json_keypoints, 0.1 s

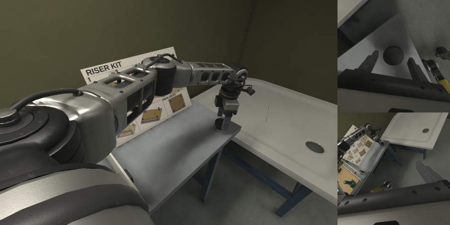R 297 -258 1137, 52 62 -58, 63 -74 -22, 110. L 587 300 803, 0 0 -100, -68 -73 0, 76. Base. Head 50 38. Camera 95 66 1231, 51 60 -62, 77 -64 0
{"right": {"points": [233.8, -332.6, 1206.7, 255.3, -209.8, 1151.2, 337.8, -306.1, 1122.3]}, "left": {"points": [586.7, 300.1, 923.0, 554.3, 265.2, 802.9, 620.0, 335.3, 803.2]}, "base": [0.0, 0.0, 0.000], "head": [0.872, 0.664]}

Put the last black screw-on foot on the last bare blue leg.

{"right": {"points": [234.0, -332.5, 1206.7, 255.5, -209.7, 1151.2, 337.9, -306.0, 1122.3]}, "left": {"points": [587.0, 300.2, 904.2, 554.8, 265.4, 784.0, 620.5, 335.5, 784.5]}}
